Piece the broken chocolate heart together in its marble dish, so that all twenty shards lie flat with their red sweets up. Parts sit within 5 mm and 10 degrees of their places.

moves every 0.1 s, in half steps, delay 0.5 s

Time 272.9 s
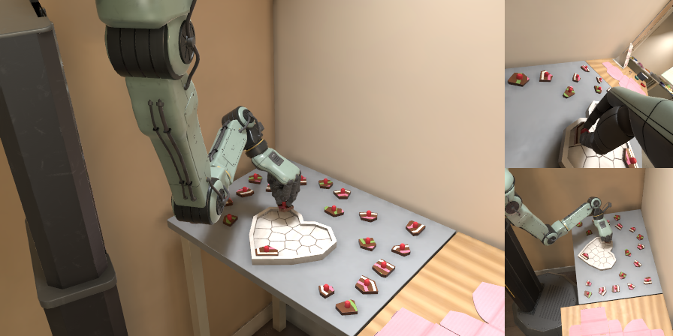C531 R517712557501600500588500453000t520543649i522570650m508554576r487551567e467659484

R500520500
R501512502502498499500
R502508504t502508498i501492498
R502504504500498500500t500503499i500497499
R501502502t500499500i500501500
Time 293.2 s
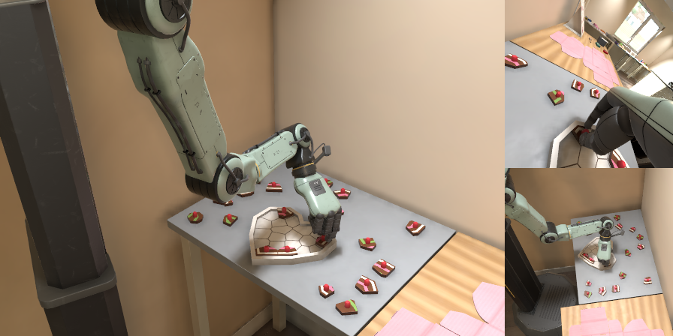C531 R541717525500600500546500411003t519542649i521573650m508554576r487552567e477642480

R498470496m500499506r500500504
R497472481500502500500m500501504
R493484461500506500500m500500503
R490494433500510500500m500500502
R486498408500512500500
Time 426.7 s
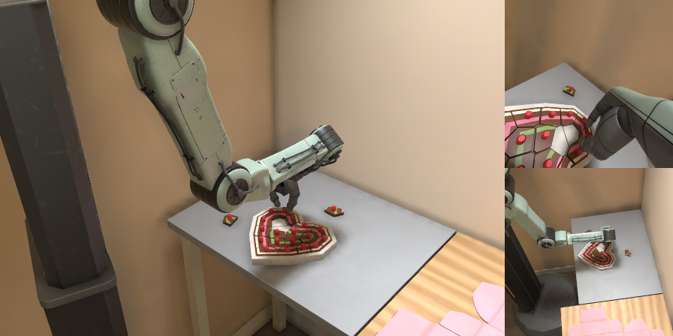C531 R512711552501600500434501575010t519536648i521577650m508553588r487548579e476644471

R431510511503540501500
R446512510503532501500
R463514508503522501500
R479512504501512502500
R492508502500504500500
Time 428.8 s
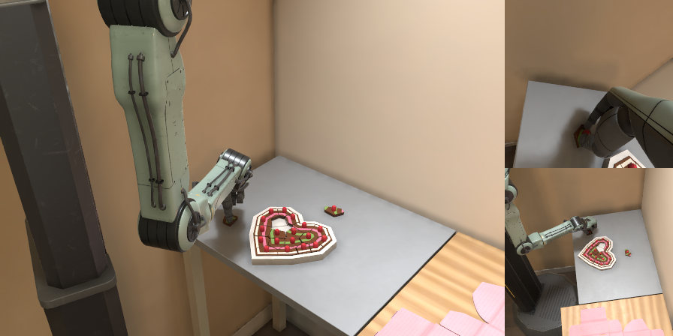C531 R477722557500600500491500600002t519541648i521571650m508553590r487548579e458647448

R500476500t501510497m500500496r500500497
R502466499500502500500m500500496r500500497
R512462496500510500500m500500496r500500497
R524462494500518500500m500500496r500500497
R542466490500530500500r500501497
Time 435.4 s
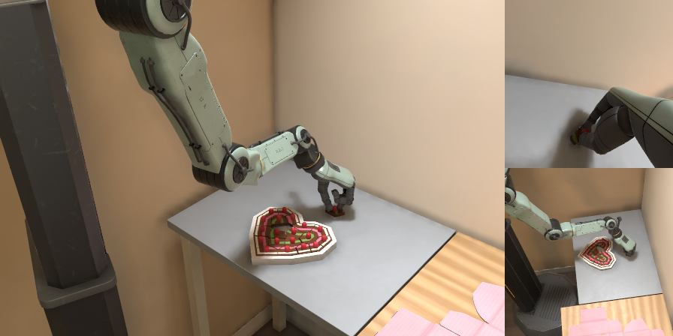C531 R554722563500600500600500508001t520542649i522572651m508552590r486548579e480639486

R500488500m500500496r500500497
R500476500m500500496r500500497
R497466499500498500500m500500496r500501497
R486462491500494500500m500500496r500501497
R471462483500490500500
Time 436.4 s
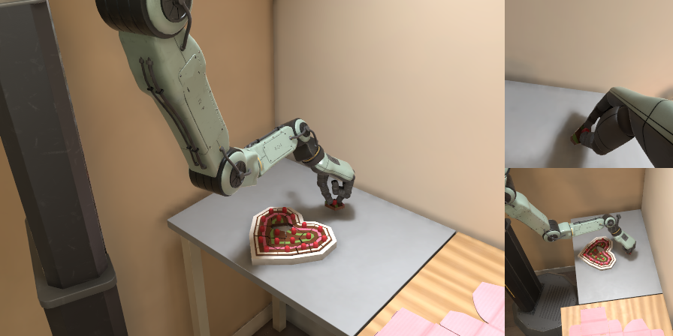C531 R552714562500600500599500511000t520543648i522571650m508553579r486549571e476642481

R424502458499474503500
R430504460498476501500
R434508464500478500500
R449512470501482502500
R465514480501488502500
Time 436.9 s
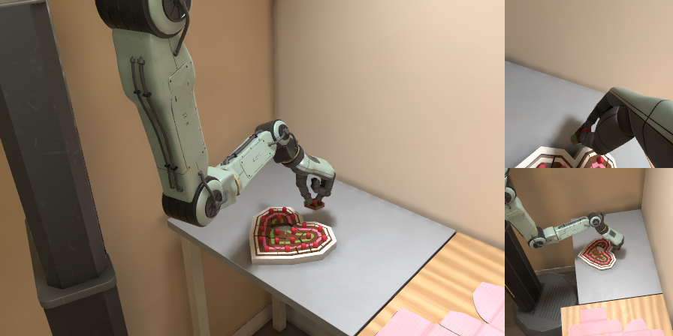C531 R533709551501600500595499532000t520543648i522571650m508553576r486551568e463647460

R481512489499494503500
R491508496
hold
hold
hold
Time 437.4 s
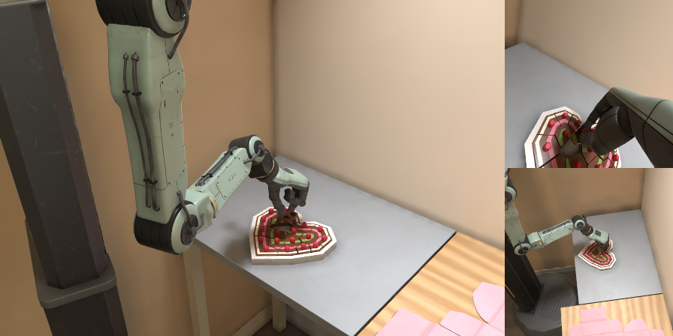C531 R516711542501600500587499550000t520543648i522571650m508554576r486551568e455646444

R500510500
R498522501
R498524501
R498520501
R500512500
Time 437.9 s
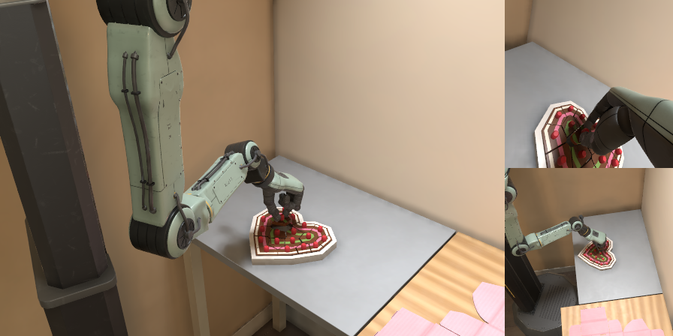C531 R514712541500600500586500552000t520543648i522571650m508554576r486551568e455646443

hold
hold
hold
R499502498502498499500
R499504498502496499500t501507498i500493498
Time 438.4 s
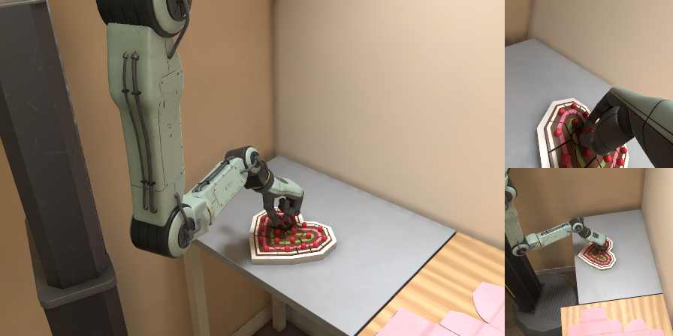C531 R514717541500600500586500551000t520543648i522571650m508554576r486551568e455646444

R499504498t500502499i500498499
Rt500499500i500501500
hold
R500498500t500499500i500501500
R500496500t500499500i500501500
Rt500497500i500503500
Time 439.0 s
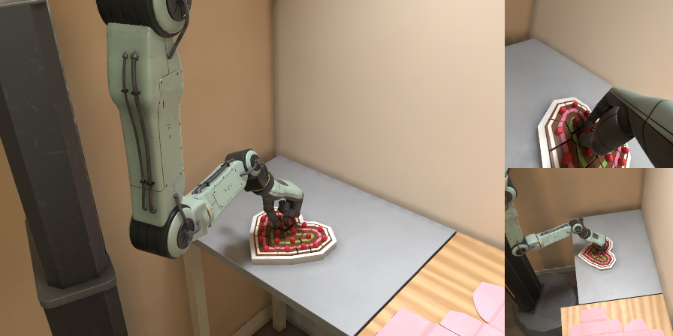C531 R514718541500600501585500553000t520543648i522571650m508554576r486551568e455646443

Rt500497500i500503500m500500501r500500501
Rt500496500i499503500m500500502r500498506
R500498500t500497500m500499508r500499506
R500484500m500499506r500499506
R502468499500498500500t500498500m500499509r500499506
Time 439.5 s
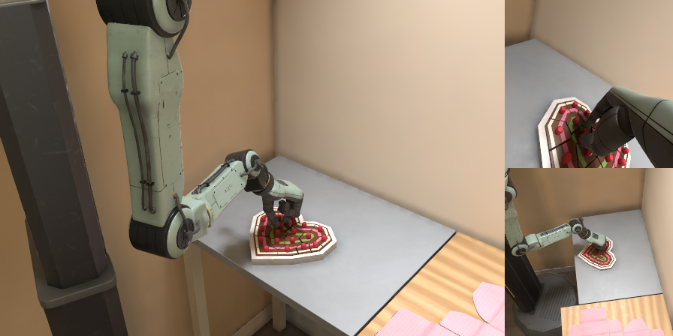C531 R514717541500600501585500553004t520541648i522573650m508554576r486551568e455646443

R509462491500490500500m500500506r500499505
R517464480498482501500t500497500i500502500m500500506r500499504
R525468469498476501500t500494500i499506500
R530470467500470500500t500491500i499509500
R532470466500468500500t500489500i499511500r500500501
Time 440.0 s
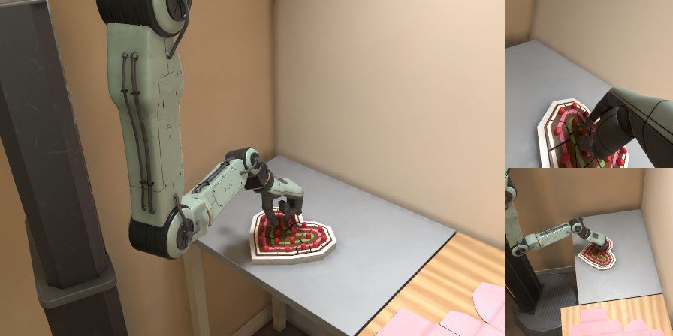C531 R514715541500600501585500553009t520537648i521577650m508553583r486550574e455646443

R532468466499468498500t500489500i499511500
R531468464499466498500t500492500i499508500
R531468464500466500500
R534466462500464500500
R539464458498460501500
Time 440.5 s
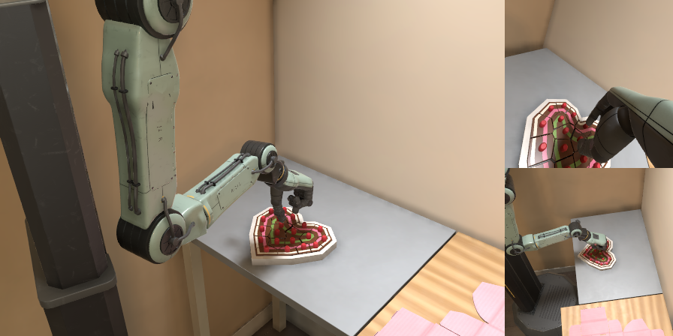C531 R520706534500600500571500570020t520529648i520583650m508552589r486549579e450646441

R536466461498464501500
R529474469500472500500
R519482479499480498500
R508490489497490499500
hold
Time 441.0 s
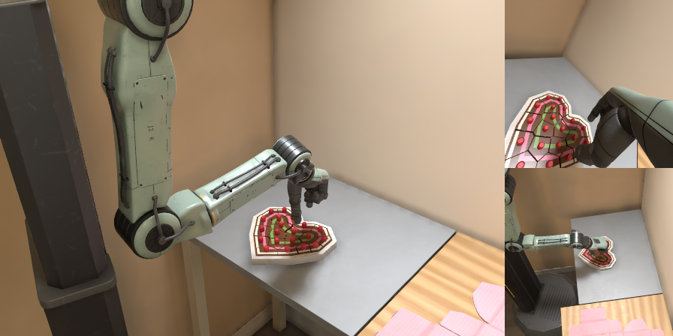C531 R530695522500600501541499591034t519520648i519593650m508552589r486549580e449646447

R500500500
hold
hold
hold
hold
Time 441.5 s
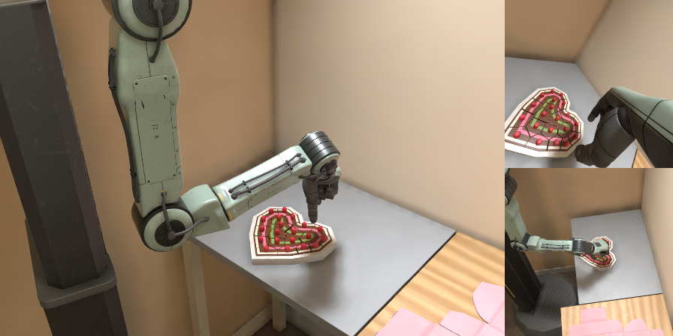C531 R534691517501600501526499597034t519520648i519593650m508552589r486549580e454647451

hold
hold
hold
hold
hold
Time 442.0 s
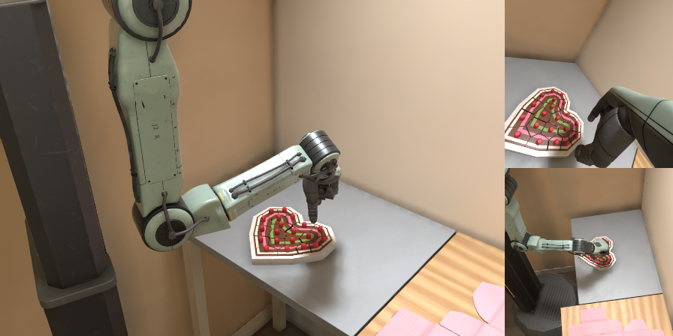C531 R534691517500600500526500596034t519520648i519593650m508552589r486549580e454647451

hold
hold
hold
hold
hold
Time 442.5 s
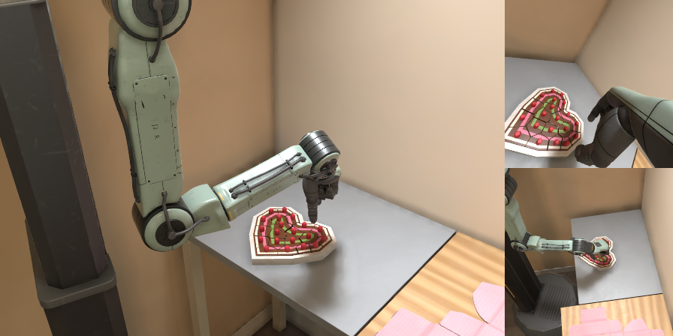C531 R534691517500600500526500596034t519520648i519593650m508552589r486549580e454647451

done
